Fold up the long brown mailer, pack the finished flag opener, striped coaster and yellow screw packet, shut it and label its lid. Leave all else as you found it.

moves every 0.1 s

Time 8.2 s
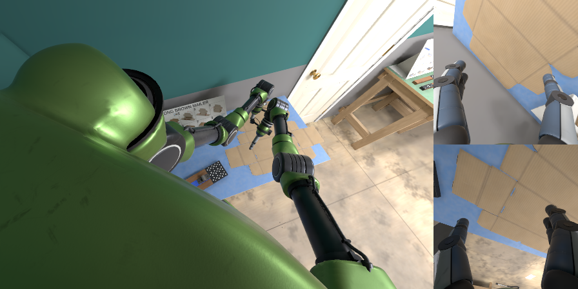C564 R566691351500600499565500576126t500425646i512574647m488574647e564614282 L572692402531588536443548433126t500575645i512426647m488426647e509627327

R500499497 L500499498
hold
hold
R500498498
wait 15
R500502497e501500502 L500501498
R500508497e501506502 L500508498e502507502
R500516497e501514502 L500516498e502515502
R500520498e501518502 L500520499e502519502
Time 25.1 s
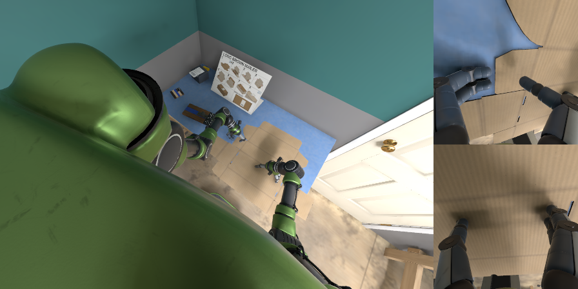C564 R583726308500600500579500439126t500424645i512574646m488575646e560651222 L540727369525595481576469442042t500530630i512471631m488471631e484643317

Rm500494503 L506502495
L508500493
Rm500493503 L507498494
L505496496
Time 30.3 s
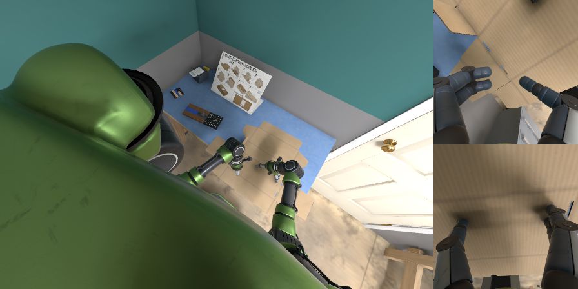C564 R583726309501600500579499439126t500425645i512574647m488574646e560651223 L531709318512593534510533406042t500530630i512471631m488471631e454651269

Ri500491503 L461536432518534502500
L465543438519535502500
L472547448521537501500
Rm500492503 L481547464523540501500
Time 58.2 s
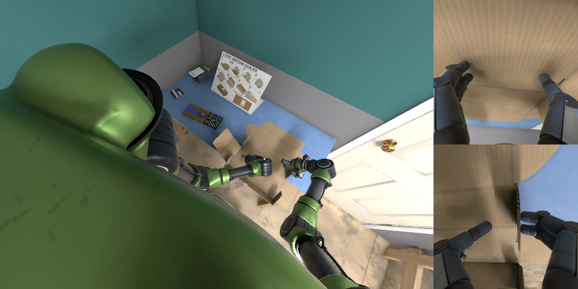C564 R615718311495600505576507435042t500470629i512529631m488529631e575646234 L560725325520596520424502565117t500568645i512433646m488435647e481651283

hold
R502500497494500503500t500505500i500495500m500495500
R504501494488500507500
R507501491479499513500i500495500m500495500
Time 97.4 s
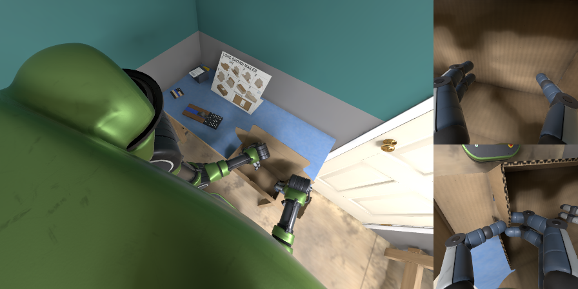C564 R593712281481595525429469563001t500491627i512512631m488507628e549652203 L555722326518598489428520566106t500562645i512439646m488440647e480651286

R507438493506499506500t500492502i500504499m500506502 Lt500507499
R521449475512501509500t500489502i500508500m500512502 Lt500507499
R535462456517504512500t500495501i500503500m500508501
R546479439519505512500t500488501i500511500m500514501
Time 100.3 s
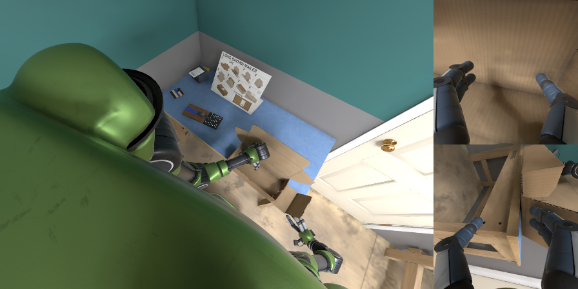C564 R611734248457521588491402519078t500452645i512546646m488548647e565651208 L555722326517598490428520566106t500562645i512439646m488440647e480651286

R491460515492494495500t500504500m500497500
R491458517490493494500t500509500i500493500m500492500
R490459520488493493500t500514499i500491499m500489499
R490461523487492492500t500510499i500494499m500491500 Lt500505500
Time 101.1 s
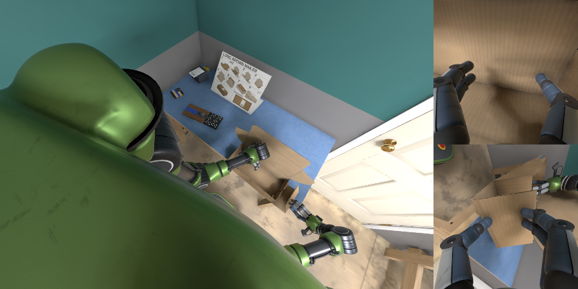C564 R606711261447548570471412539048t500468643i512532644m488534646e548652208 L555722326518598490428520567105t500561645i512439646m488440647e480651286

R486479534490488490500t500502499i500500499
R484482534490490489500t500498499i500502499m500502499
R481485533491491487500t500497499
R479487532491493486500i500502499
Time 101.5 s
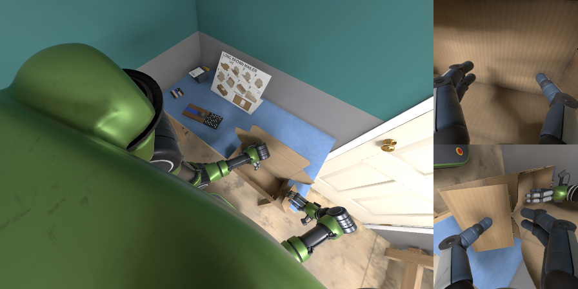C564 R601705271446562557456422544049t500468641i512533643m488534645e547652206 L555722326517598490428520566106t500562646i512439646m488440647e480651286

R477490531492495485500m500501499
R476493530491496485500t500498500i500502499m500501499
R476498527491498484500t500490499i500507499m500505497
R477502523490499483500t500489499
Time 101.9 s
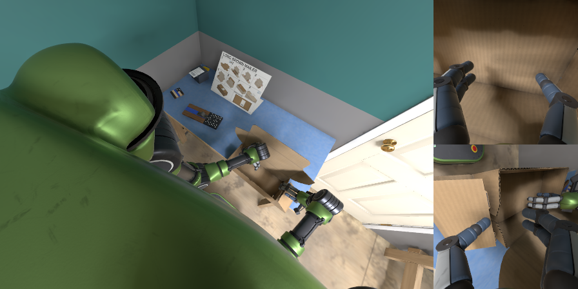C564 R594703280455576547441435549055t500464641i512536642m488536643e546652203 L555722326517598490428520567106t500562646i512439646m488440647e480651286

R484503516493500487500t500490499
Ri500502500
hold
Rt500500501
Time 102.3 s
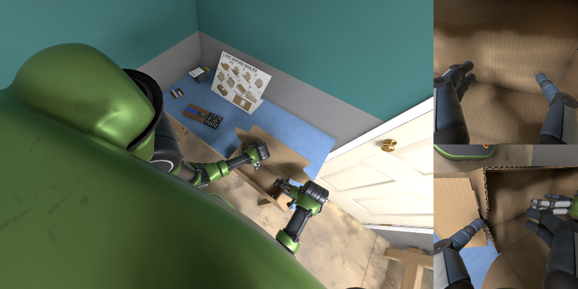C564 R591704283464583542435446553069t500454640i512540642m488540642e546652201 L555722326517598490428520567105t500562646i512439646m488440647e480651286

R499500502t500501500
R499500502500500500500t500503500 Lt500505499
Rt500503500
R499495501t500500504i500503503m500503503
R501485499t500500505i500503504
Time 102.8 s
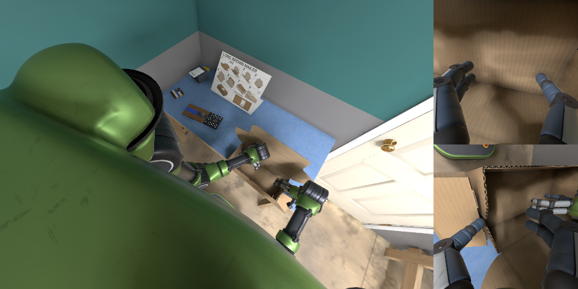C564 R591704283464583542435446553068t500456641i512541642m488541642e546652201 L555722326517598490428520566106t500562645i512439646m488440647e480651286

R504472496t500495506i500505504m500506504
R509461493t500496504
R516460482504502505500t500493502i500506502m500507502
R524466467511504513500t500494499i500507501m500507501
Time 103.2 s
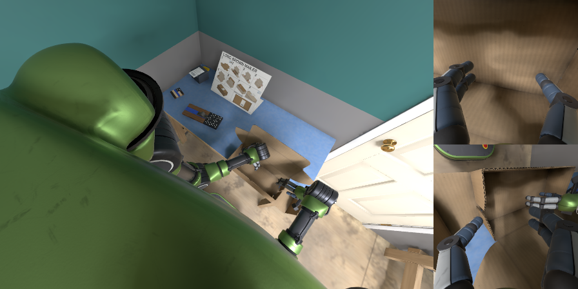C564 R593694280464583543435445552081t500450647i512547646m488548646e546652202 L555722326517598490428520566105t500562645i512439646m488440647e480651286

R529480451518506520500t500494498i500508500m500507500
R531500440522507523500t500492499i500509500m500509500
R528521437522507522500t500493500i500508500m500508500
R523542440520506521500t500490500i500510500m500510500
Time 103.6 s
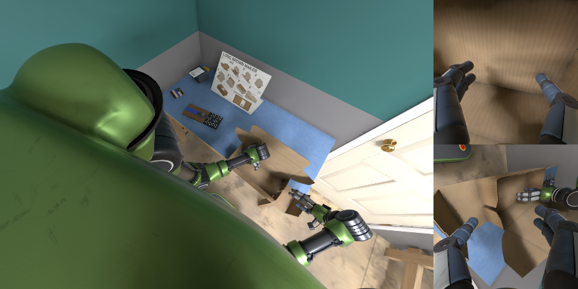C564 R602690264451562561454422542100t500441646i512558647m488558647e542652205 L555722326517598490428520566106t500562645i512439646m488440647e480651286

R517557448518504520500t500495500i500506500m500505500
R511567459517503520500t500493500i500507500m500507500
R505566472516503519500t500495500
R499553488515503518500t500495500
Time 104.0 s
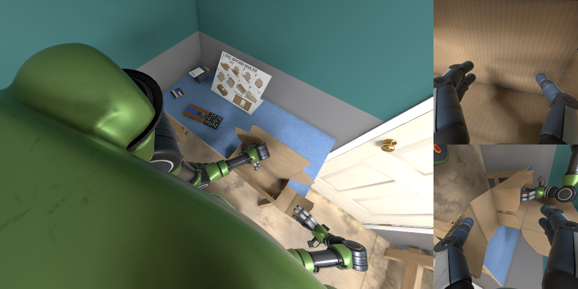C564 R607709249442535574475406525116t500433646i512567647m488567647e551652209 L555722326518598490428520567106t500562645i512439646m488440647e480651286

R496536500511502514500t500496499
R493523506507501510500t500487497
Rt500476494
Rt500467492 Lt500503500
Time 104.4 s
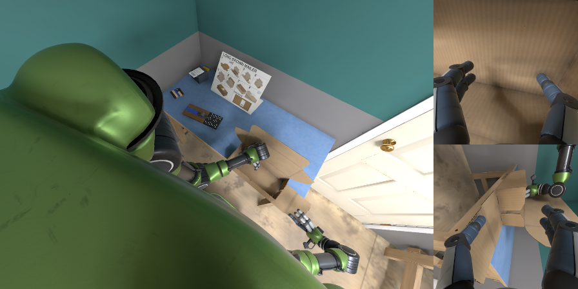C564 R608715248441520578486402515095t500455650i512567647m488568647e560652210 L555722327518598490428520567107t500563645i512439646m488440647e481651287

Rt500462490
Rt500457487
R493509506t500453485 Lt500503500
R492496504t500449482
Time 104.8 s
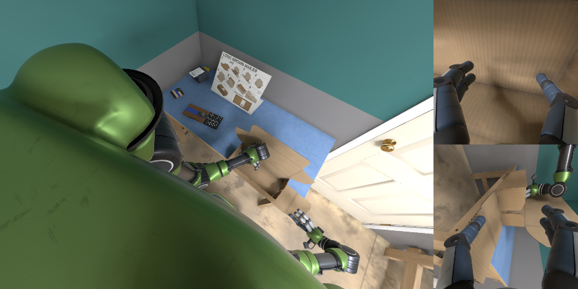C564 R608715248441521578486402516096t500454650i512567647m488568647e560652209 L556722327518598490428520567106t500562645i512439646m488440647e481651286

R491481502t500459487i500499500m500498500
R491476489500499502500t500479494m500499500
R493479472498499501500t500497497i500496501m500496501 Lt500503500
R502489458497500500500t500514501i500490502m500491502
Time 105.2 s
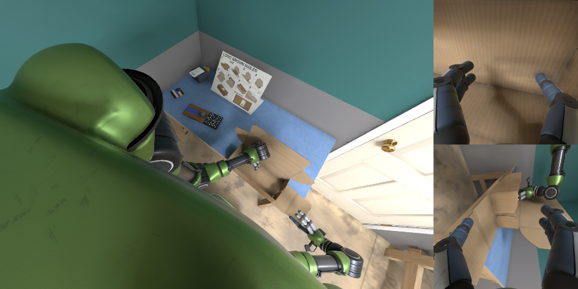C564 R606709244440520578487402515115t500434645i512566647m488566647e555652208 L555722326517598490428520567105t500561645i512439646m488440647e480651285

R511500452496500498500t500522503i500486503m500486503
R522515455495501497500t500522501i500484502m500484502
R530528460494501496500t500495498i500505498m500505498
R535538469493502496500t500497498i500502497m500502497 Lt500503501
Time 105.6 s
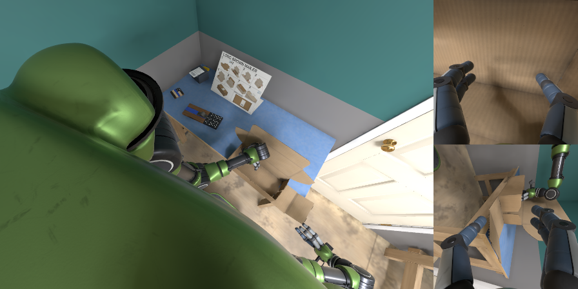C564 R611712230442525578485403519080t500456647i512553649m488553649e561652207 L555722326518598490428520567106t500562645i512439646m488440647e480651286

R535544477493503496500t500500497i500498497m500497497
R531550489493504496500t500509494i500493498
R526553502494505496500t500504498i500490499m500489499
R519548509495504496500t500503498i500491497m500491497
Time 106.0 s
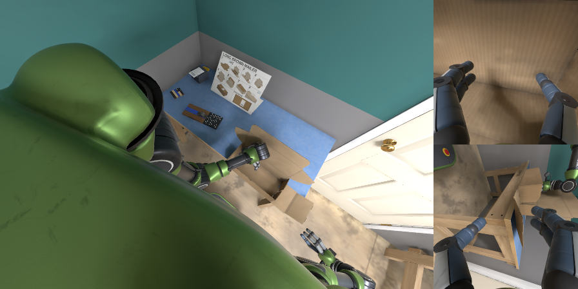C564 R621727225446531578482405526075t500457643i512549646m488549646e576649203 L555722327517598490428520567106t500562646i512439646m488440647e480651286

R512538512495504497500t500511497i500492500m500492500
R507524509t500502498i500497499m500497499 Lt500502499
Rt500503500i500495500m500495500
Rt500495500i500499498m500499498
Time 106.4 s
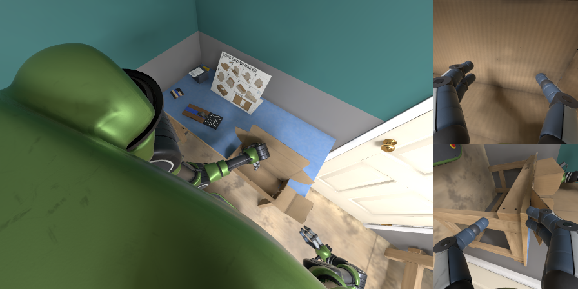C564 R625737227449535579481406530063t500462641i512542645m488541645e585646202 L555722326517598490428520566106t500562645i512439646m488440647e480651286

Rt500501499i500498500m500498500 Lt500502500
R499500501t500506498i500496500m500496500
Rt500498500i500500498m500500498
Ri500501497
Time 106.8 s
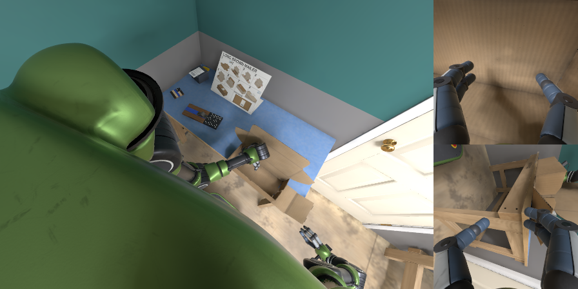C564 R625738227449536579481407530057t500464640i512538644m488538644e585646202 L555722326517598490428520567106t500562645i512439646m488440647e480651286

R499500502
R494499511501500500500m500502499
R488498523 Lt500502501
R483493531504500502500
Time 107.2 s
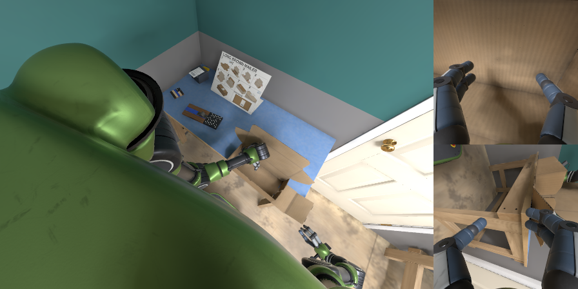C564 R624738230449535579481406530064t500459641i512540642m488540642e582647204 L555722327517598490428520567106t500562645i512439646m488440647e480651286

R481487532507500505500
R480480529511500507500 Lt500501500
R480476526513500509500
R478474524514500509500 Lt500502500
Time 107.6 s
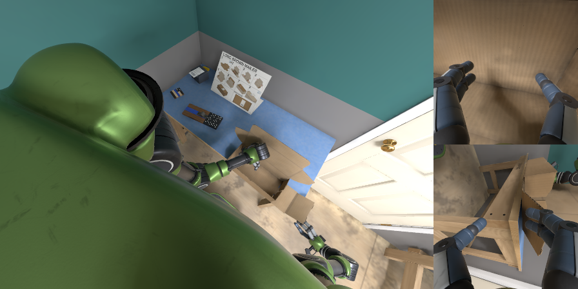C564 R618732239447525581487403521064t500459641i512540642m488540642e577649206 L555722326517598490428520567105t500561645i512439646m488440647e480651286

R477473524514500509500
R473476526515500510500
R471480528515500510500
R469487530515500510500
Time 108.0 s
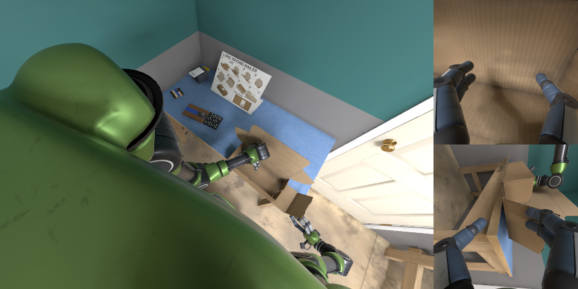C564 R610724247446506584497400505064t500459641i512540642m488540642e572650207 L555722326517598490428520567106t500562645i512439646m488440647e480651286

R468493531514500509500
R473491526507500505500
R479485520498499499500
R485478515489497492500
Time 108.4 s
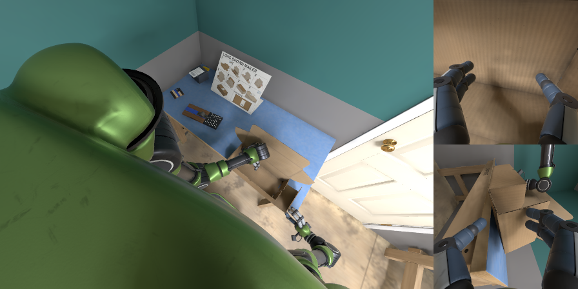C564 R602721255445494584503400495065t500459641i512540641m488540642e566651209 L555722326517598490428519567106t500562645i512439646m488440647e480651286

R489474514483495488500
R491472516480495485500
R493472520479495484500i500500501
R495478517484496488500
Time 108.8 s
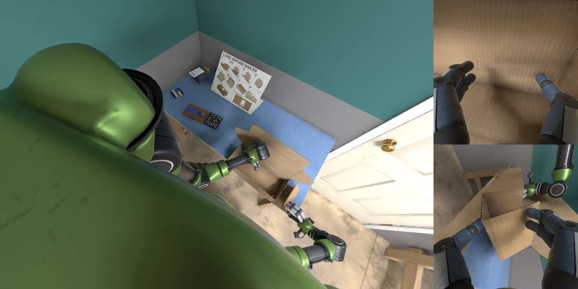C564 R599713260442519579489402516066t500458641i512541642m488540642e550652209 L555722326517598490428520567105t500562645i512439646m488440647e480651286

hold
R499494506497499497500
Ri500499500
Rt500502500
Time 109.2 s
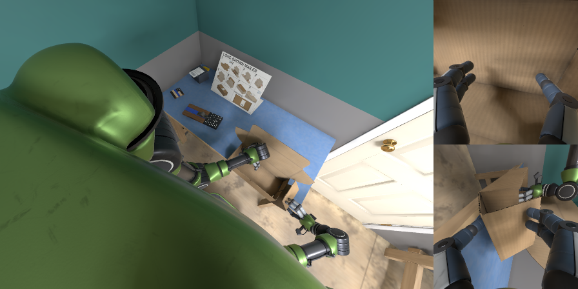C564 R599710262442529576482404523067t500457641i512541642m488540642e547652208 L555722326517598490428520567106t500562645i512439646m488440647e480651286

hold
R499498504498499498500t500503499 Lt500501501
R498494511493497494500i500499499
R497489519488495490500t500503499i500498499
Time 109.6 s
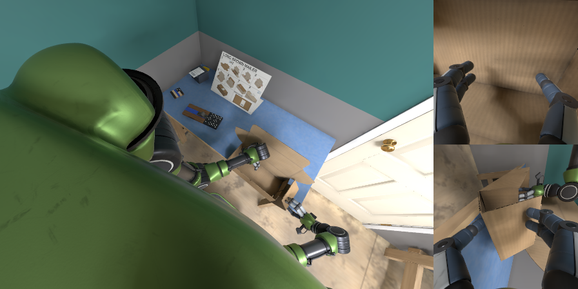C564 R598709264441534574479406526065t500458640i512541642m488540642e547652208 L555722326517598490428520567106t500562646i512439646m488440647e480651286

R495485526484493486500
R492484530482492484500
R490485533482493481500t500502500
R488487533483494479500
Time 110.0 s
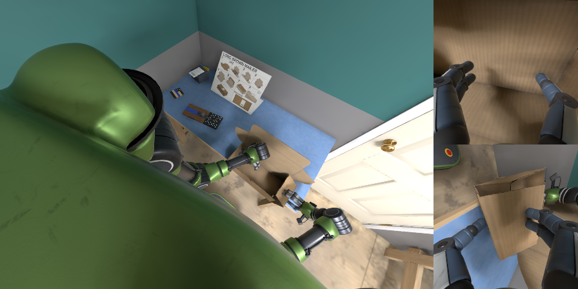C564 R596705272444557560460418541064t500459640i512540641m488540642e545652205 L555722326517598490428519567106t500562646i512439646m488440647e480651286

R486490532485494478500
R484493529487495478500 Lt500501500
R484496525489496480500i500500501
R486498521491498483500t500501501
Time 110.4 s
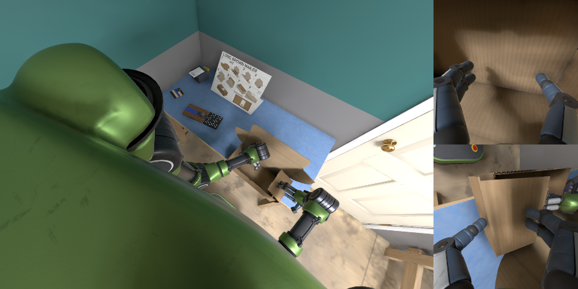C564 R592704280457577547441437550063t500460640i512540642m488540642e545652202 L555722326517598490428519567105t500562645i512439646m488440647e480651286

R491500517493499487500t500500501
R495501512495500491500
R498502508
hold
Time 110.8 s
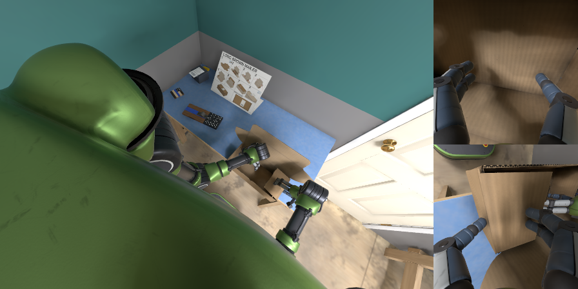C564 R591704284465584542435446553064t500459641i512540642m488540642e547652201 L555722326517598490428520567105t500562645i512439646m488440647e480651286

hold
Ri500500499
hold
hold
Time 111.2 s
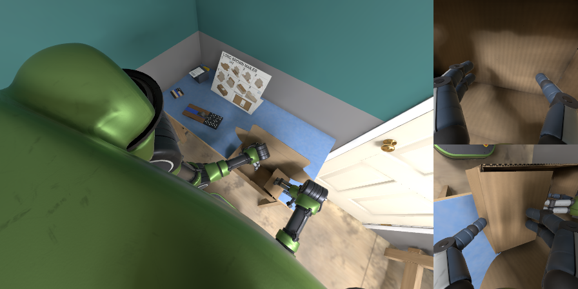C564 R591704284465584542435446553064t500459641i512540641m488540642e547652201 L555722326517598490428520567105t500562645i512439646m488440647e480651286

Rt500500499
hold
R499501501
Ri500500501
hold
R499501502
